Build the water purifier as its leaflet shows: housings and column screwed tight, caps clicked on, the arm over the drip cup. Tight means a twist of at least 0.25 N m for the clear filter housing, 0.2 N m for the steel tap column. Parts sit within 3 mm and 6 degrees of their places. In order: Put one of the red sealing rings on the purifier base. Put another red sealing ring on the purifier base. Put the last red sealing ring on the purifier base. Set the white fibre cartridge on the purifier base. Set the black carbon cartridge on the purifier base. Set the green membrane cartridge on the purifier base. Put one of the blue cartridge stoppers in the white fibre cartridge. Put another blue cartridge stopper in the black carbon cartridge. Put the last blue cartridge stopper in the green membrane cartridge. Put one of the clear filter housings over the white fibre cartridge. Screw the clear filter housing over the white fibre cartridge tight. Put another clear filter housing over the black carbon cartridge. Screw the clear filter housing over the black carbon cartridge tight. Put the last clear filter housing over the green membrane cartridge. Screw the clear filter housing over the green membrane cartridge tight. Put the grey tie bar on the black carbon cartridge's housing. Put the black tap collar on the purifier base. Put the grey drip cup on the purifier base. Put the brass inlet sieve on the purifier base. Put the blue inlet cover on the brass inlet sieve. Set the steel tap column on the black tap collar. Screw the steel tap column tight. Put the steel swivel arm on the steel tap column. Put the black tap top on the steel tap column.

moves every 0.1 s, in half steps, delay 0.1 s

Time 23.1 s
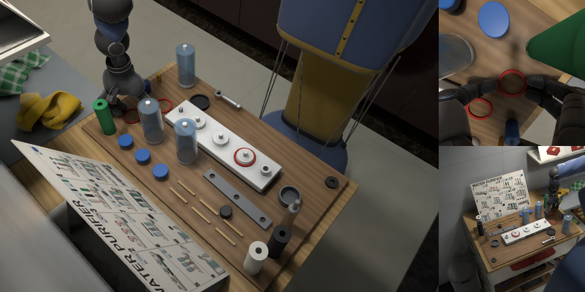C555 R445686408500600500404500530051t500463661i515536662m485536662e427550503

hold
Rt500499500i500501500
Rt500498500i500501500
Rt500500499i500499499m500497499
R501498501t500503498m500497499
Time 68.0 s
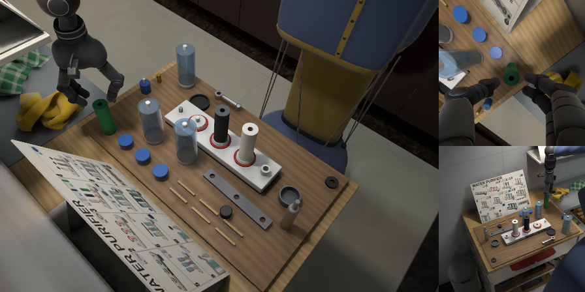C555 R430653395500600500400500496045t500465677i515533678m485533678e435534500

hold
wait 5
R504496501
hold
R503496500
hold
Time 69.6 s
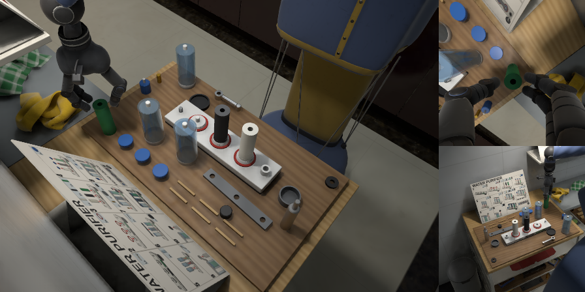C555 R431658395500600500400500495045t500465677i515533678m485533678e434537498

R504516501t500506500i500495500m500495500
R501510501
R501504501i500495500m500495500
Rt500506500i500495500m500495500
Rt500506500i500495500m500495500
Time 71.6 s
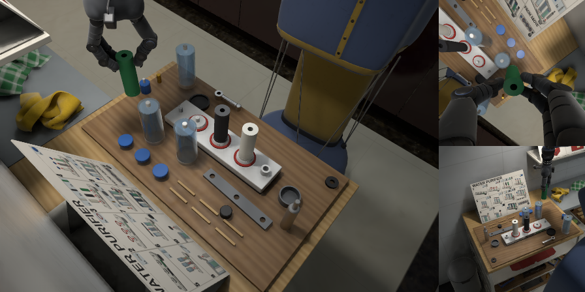C555 R461620396498600499400498494027t500475676i515526678m485525678e446515503

R625550504503498497500e498510465
R622586504
R615598505
R591582504
R558550503
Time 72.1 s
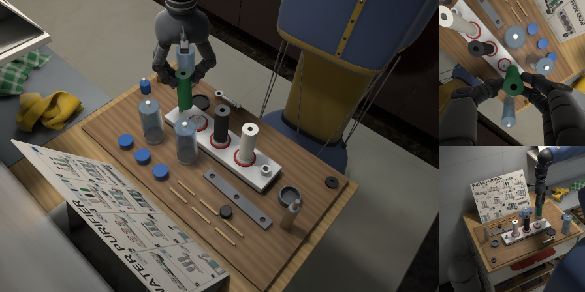C555 R490640397498600501400499493027t500475676i515526678m485525678e445520489

R530526504
R513514501
R504508501e494508503
R503504500499500499500e496504504
hold
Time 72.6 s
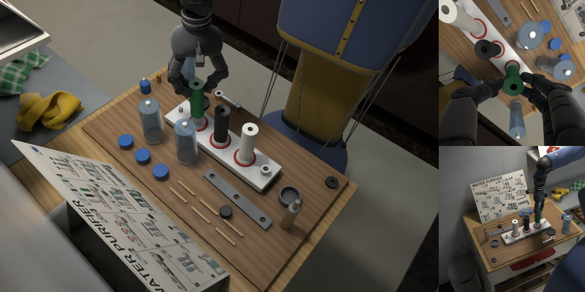C555 R493645397500600500400500493027t500475676i515526678m485525678e444522487

R503500500
hold
hold
hold
R504498501
R503500503
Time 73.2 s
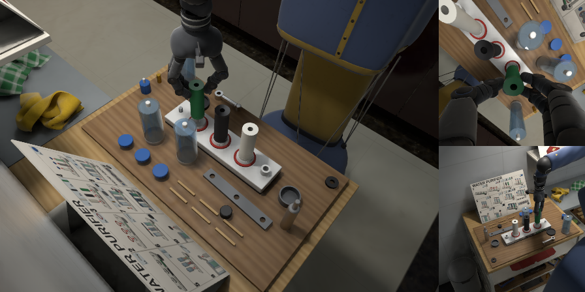C555 R494645397500600500400500493027t500475676i515526678m485525678e444522487

R503502503
R501504501
R503506500
R503506500
R503506500
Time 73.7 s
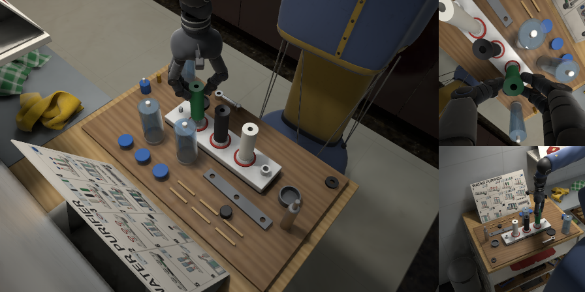C555 R493647397500600500400500493027t500475676i515526678m485525678e444523487

R503506500
R504506501
R504506501
R503506500
R503506500
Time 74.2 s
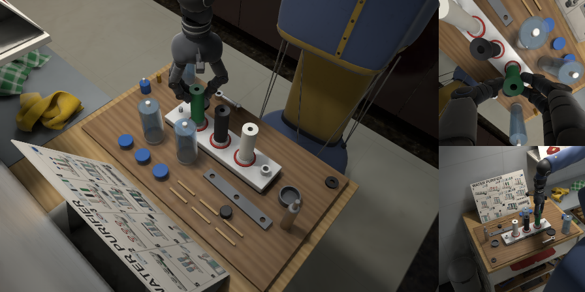C555 R494649397500600500400500493027t500475676i515526678m485525678e443525486

R501506501
R501506501
R503506500
R503506500
R503504500
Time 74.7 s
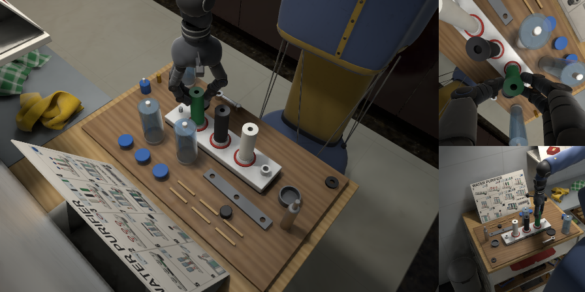C555 R493652397500600500400500493027t500475676i515526678m485525678e442526485

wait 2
Rt500506499i500495499m500495499
Rt500500499i500499500m500499500
Rt500498500i500502500m500502500
Rt500498500i500503500m500503500
Rt500497500i500504500m500504500
Rt500494500i500505500m500505500
Ri500503500
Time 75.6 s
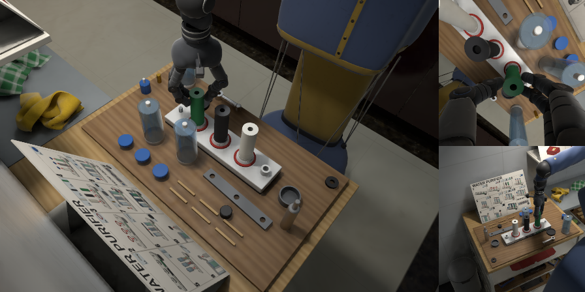C555 R493652397500600500400500493034t500472677i515529678m485528678e442526485

Rm500503500
hold
hold
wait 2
R503488500t500498500i500503500m500503500
R501472499500502500500
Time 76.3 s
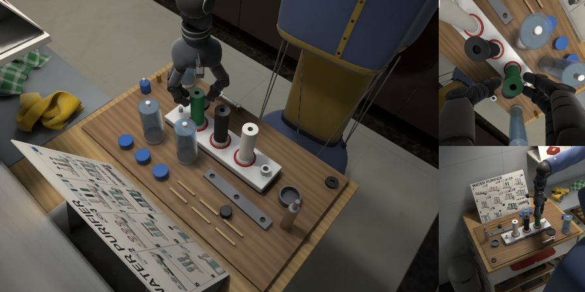C555 R493651397500600500400500493042t500467676i515532678m485532678e442526485

R494448486500516500500t500498500
R485432472500534500500e517472505
R474438450501558501500
R462458433501578501500
R456480424500588500500
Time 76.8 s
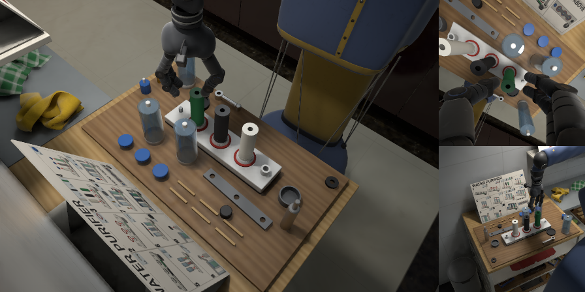C555 R487638387500600500406500534047t500465677i515534678m485534678e446521483

R453496424500592500500e502522452
R455504423499592501500e505524446
R456514424500592503500e502534443
R458544429500588503500e496554438
R461578434500580503500e488570438
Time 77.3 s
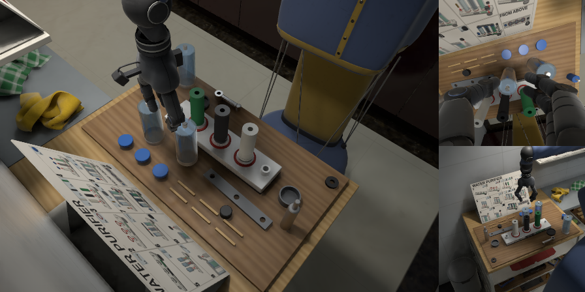C555 R474642366501600501465499594047t500465677i515534678m485534678e447530468

R472604454497558503500e482578447
R484616473497534503500e480578461
R496612490497514503500e481572471
R501598499497504503500e484562479
R504566501
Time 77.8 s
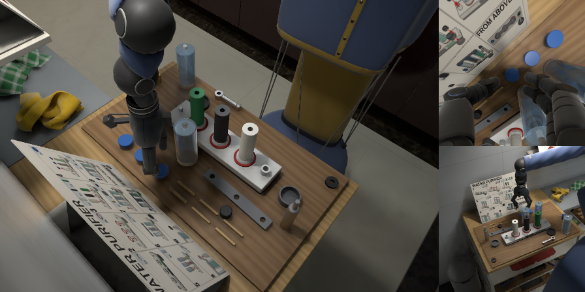C555 R470670359500600501495499600047t500465677i515534678m485534678e443548457

R504534501
R504512501
hold
hold
hold
R503486500500492500500
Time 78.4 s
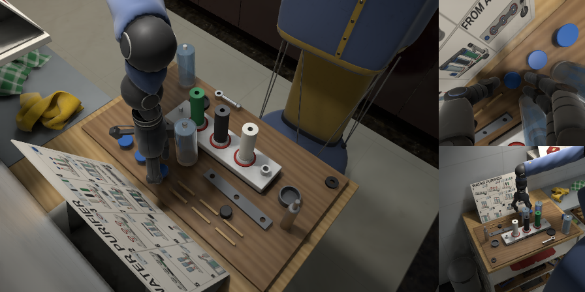C555 R470675359500600500495500600047t500465677i515534678m485534678e442551457

R503470500500478500500
R506452500500452500500
R507450501500430500500
R508486500500420500500e514476494
R508532500501422499500e511496483
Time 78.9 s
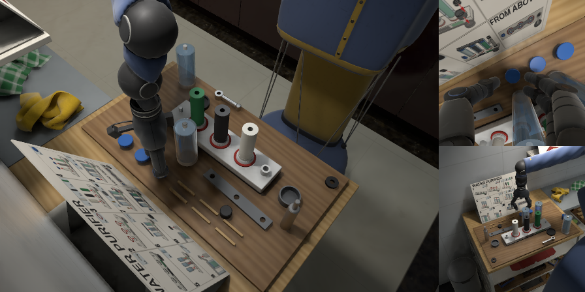C555 R470667359500600500455500589047t500465677i515534678m485534678e445543458

R506544500500442500500
R503530500500468500500
R504512501500488500500
hold
R504498501
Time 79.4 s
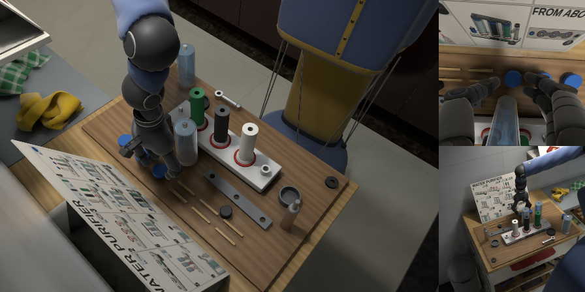C555 R471675359500600500426500567047t500465677i515534678m485534678e446544455

hold
hold
hold
R503506500
R501516501
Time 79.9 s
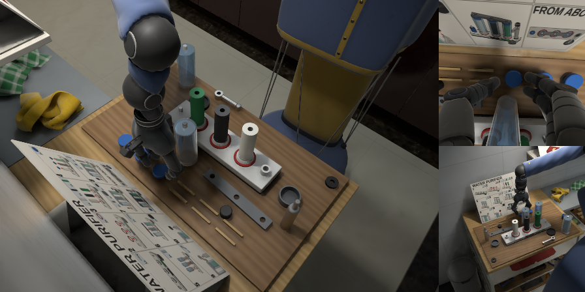C555 R471676359500600500426500567047t500465677i515534678m485534678e445544455

R501522501
R501522501t500504500i500495500m500496500
R503516503t500505500m500495500
R501508501t500505500i500495500m500495500
R503502500t500505500i500495500m500495500
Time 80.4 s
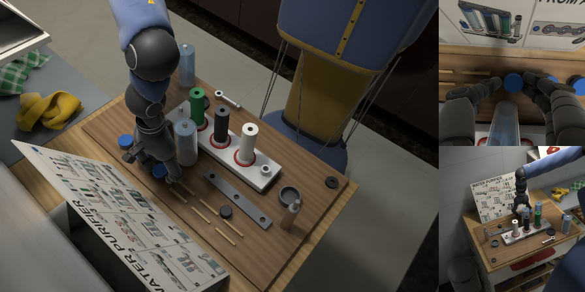C555 R471681359500600500426500567038t500469676i515530678m485530678e444548454

Rt500505500i500495500m500495500
Rt500505500i500495500m500495500
Rt500501500i500498500m500499500
Rt500505498i500496498m500497498
Rt500508497i500493498m500494498
R501496501t500510497i500492498m500493498
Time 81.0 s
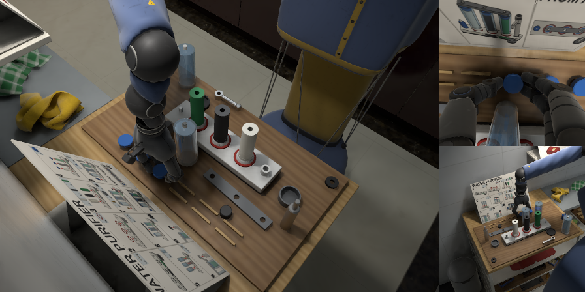C555 R471681359500600500426500567033t500472677i515528678m485527678e445548454

R501486501i500491498m500492498
R503472500
R503438500
R504404501500498500500
R513382501e519436524
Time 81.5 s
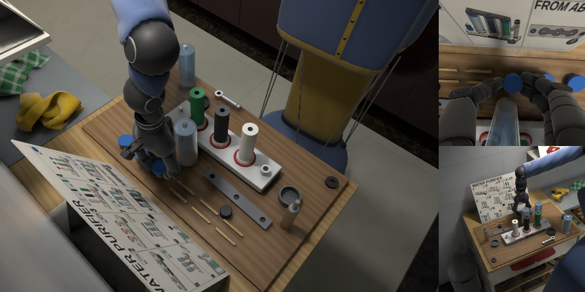C555 R471672359500600500426500567031t500473676i515527678m485527678e445541458

R524376504500500500500e524432521
R557380508e529436516
R589394514e531442508
R613426518
R625458518503498500500
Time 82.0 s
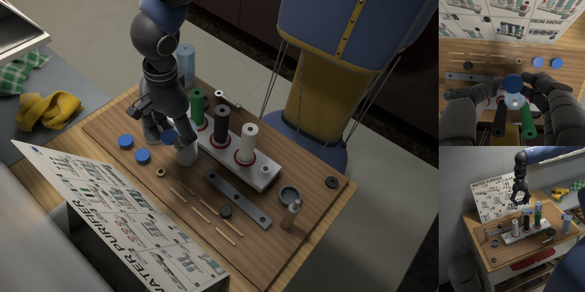C555 R485642361500600499426501567031t500473676i515527678m485527678e453524462

R629484519
R629496519501498499500
R622500521e525494468
R609498519e525494468
R575498514e517498477
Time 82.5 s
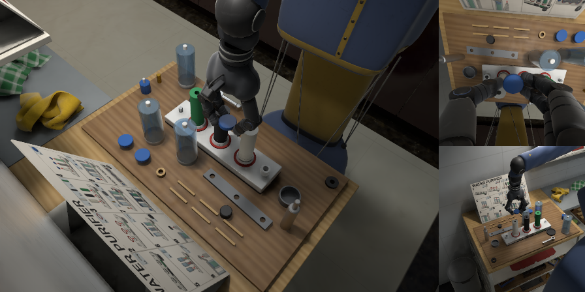C555 R518639367499600500425500566031t500473676i515527678m485527678e461520454

R543500508
R517504503
R507508501
R503508500
R503504500
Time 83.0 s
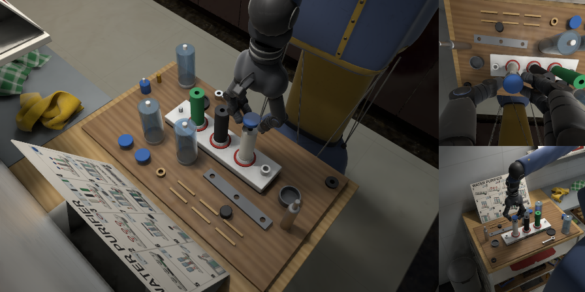C555 R525641368500600500425500566031t500473676i515527678m485527678e462521451

hold
hold
hold
R503500500
R504502501
R504506501
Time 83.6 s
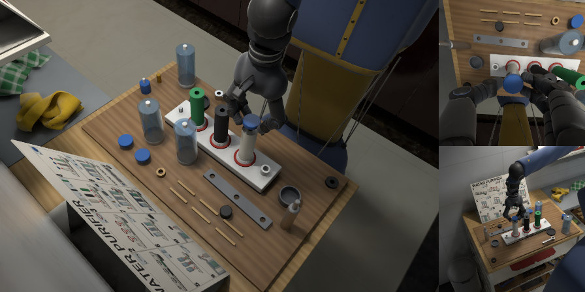C555 R525642368500600500425500566031t500473676i515527678m485527678e462521451

R504506501
R503506500
R503506500
R504506501
R504506501
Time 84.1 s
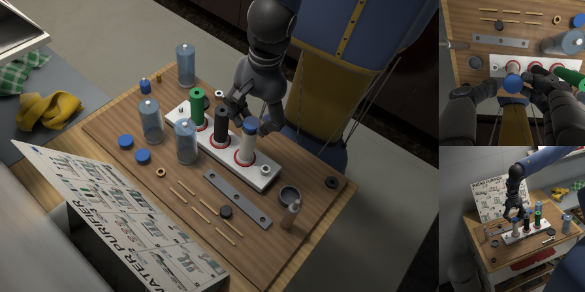C555 R526644368500600500425500566031t500473676i515527678m485527678e462522450

R503506500
R503508500
R501508501
R501506501
R503504500
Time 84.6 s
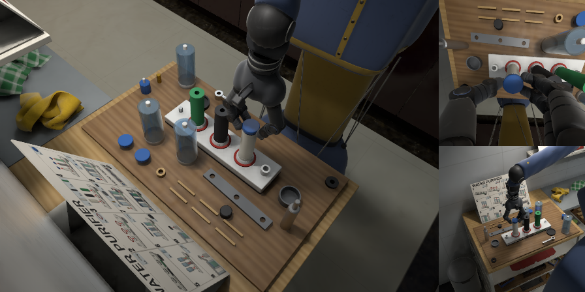C555 R525646368500600500425500566031t500473676i515527678m485527678e461524449

R504506501
R504504501
R503500500
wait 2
Rt500507498i500494498m500495499
Rt500502500i500498500m500498500
Rt500499500i500501500m500501500
Rt500498500i500502500m500502500
Rt500497500i500503500m500503500
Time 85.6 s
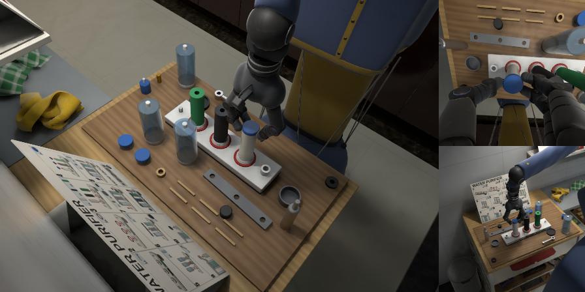C555 R526647368500600500425500566035t500471677i515528678m485528678e461524449

Rt500496500i500504500m500504500
hold
Ri500503500
Rt500499500
Rt500499500m500501500
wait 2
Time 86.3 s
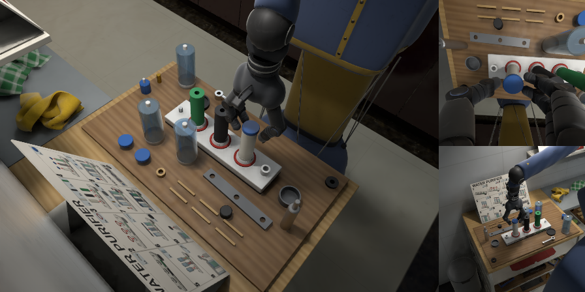C555 R526647368500600500425500566043t500466677i515533678m485532678e461525449

R500488500t500498500i500501500m500502500
R490474502
R463454503
R432444504
R402456503e473486560
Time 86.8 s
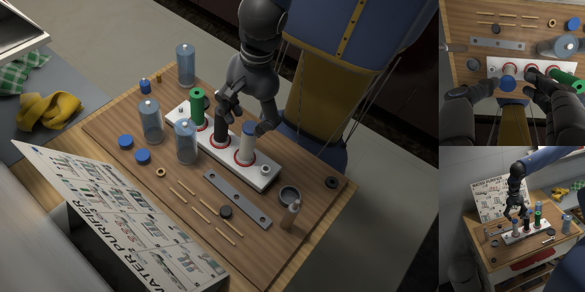C555 R517639369500600500425500566046t500465677i515533678m485534678e458521456

R384476502500502500500e468496559
R377492504e467508551
R377498504e468512544
R377502503e471516539
R378512505e472520532
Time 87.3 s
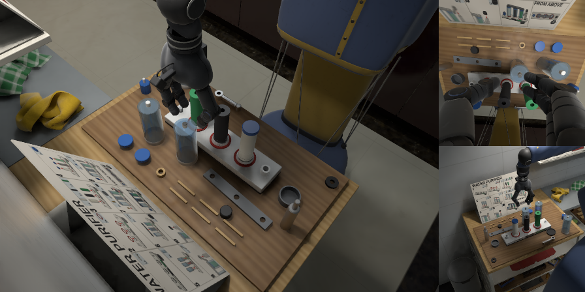C555 R484637369501600500425501566047t500465677i515534678m485534678e450522471

R383544506500502503500e469536520
R393576505e466552506
R422604503e466564492
R456618502e469568481
R484618502e474568475
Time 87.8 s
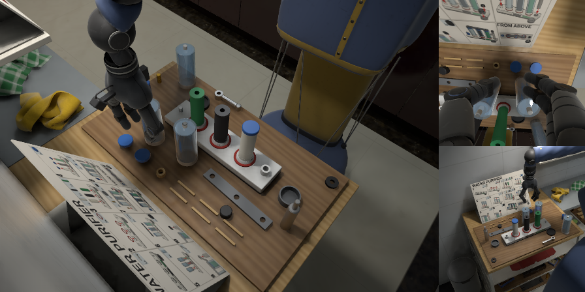C555 R459658370501600501426501567047t500465677i515534678m485534678e442535472

R501604501
R507570501
R506534500e484544493
R506510500e484538502
R504504501e487530502
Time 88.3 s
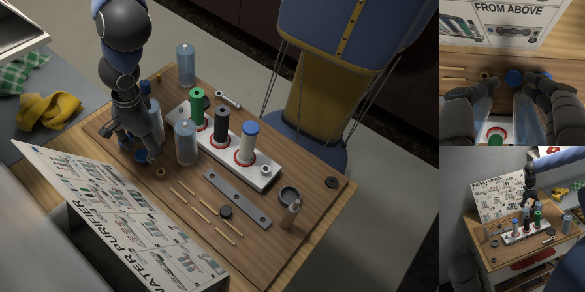C555 R458675370501600500426500567047t500465677i515534678m485534678e437547470

Re493518499
hold
hold
R503498500
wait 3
R501498501
hold
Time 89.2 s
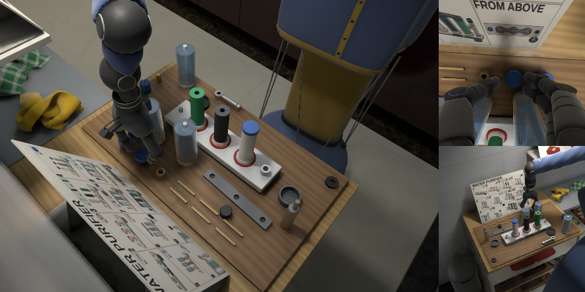C555 R458676370500600500426500567047t500465677i515534678m485534678e436549470

hold
hold
R503490500500494500500
R503484500500482500500
R504478501501458501500
R503478503501436501500
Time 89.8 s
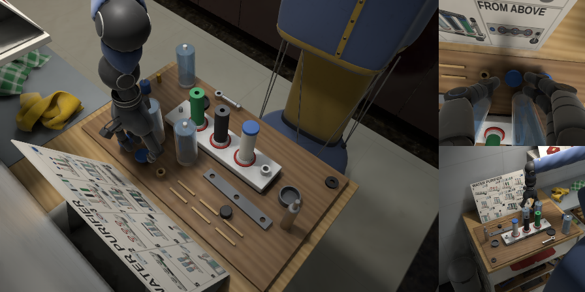C555 R458674370501600500419500559047t500465677i515534678m485534678e437547470

R503490503500426500500
R503506503500430500500e508490491
R501514501500450500500
R503510500500472500500
R503504500
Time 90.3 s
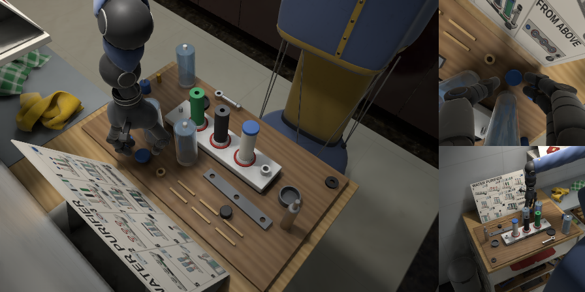C555 R458674371500600501400500507047t500465677i515534678m485534678e439543469

R503500500499498501500
hold
hold
R501506501
R501516501
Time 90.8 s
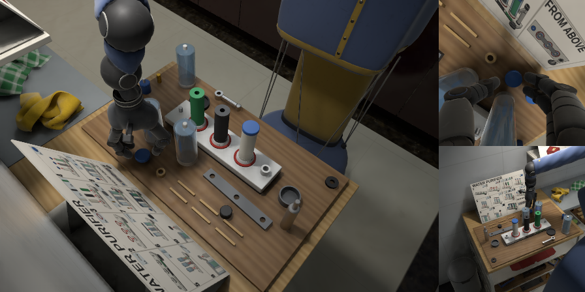C555 R458675371500600500400500504047t500465677i515534678m485534678e439544469

R501522501
R501522501t500505500i500495500m500496500
R501516501i500494500m500495500
R503508500500500500500t500505500m500495500
R503502500t500505500i500494500m500495500
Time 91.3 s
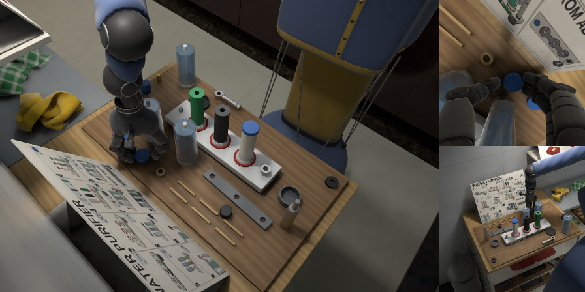C555 R458681371500600500400500504039t500469677i515529678m485531678e438547467

Rt500505500i500494500m500495500
Rt500505500i500499500m500495500
Rt500500499i500500499m500495500
Rt500504498i500495498m500498499
Rt500508497i500491497m500496498
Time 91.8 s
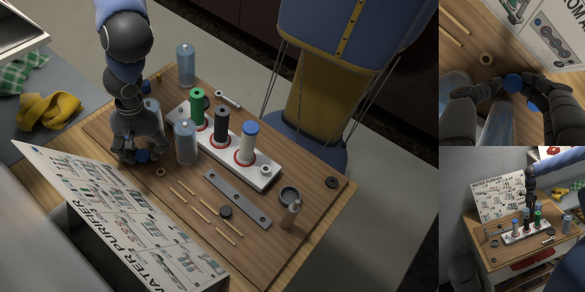C555 R458681371500600500400500504034t500471677i515528679m485526679e438547467

R503496500i500492498m500496498
R503486500
R503472500
R503438500e510468510
R503406500e516450515
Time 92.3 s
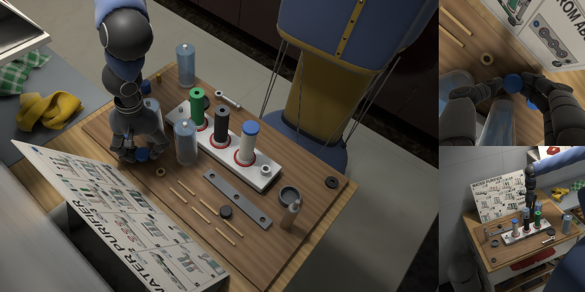C555 R458678371500600500400500504032t500472676i515527678m485526678e439543469

R510384501e519442521
R521376504t500509498i500492498m500494499e523440522
R550374509t500510497i500491498e527436521
R582376516m500493498e531434516
R608394521503498500500t500510497e531442511
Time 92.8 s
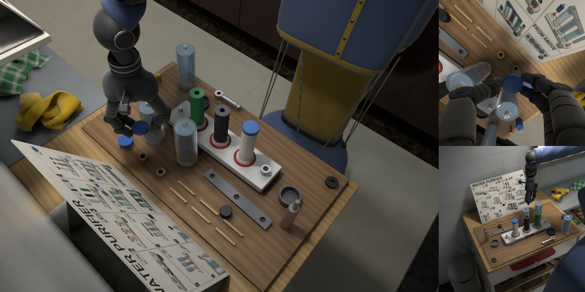C555 R465646372500600499400500504032t500472676i515527678m485526678e446525477

R622420526e530454504
R626456528e523472494
R625486526e517486483
R618516525503498497500e511502472
R605532524e505512466
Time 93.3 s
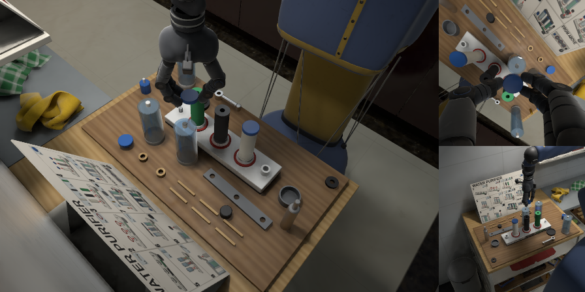C555 R497633380499600500400499503031t500472676i515527678m485526678e453517474

R572534517e500516472
R541526509
R520516505500500497500
R509510503t500507498i500493498m500496498
R503506500
